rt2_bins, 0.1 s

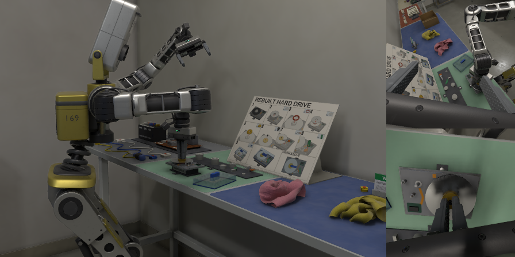R 355 25 865, 1 0 -100, -64 77 -1, 7. L 450 171 1259, 9 -84 -53, -91 15 -39, 110. Base. Camera -43 -1687 1259, 25 96 -16, 97 -25 0

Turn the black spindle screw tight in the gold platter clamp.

0 128 128 128 128 129 86 244 128 128 128 128 128 128 0 128 128 128
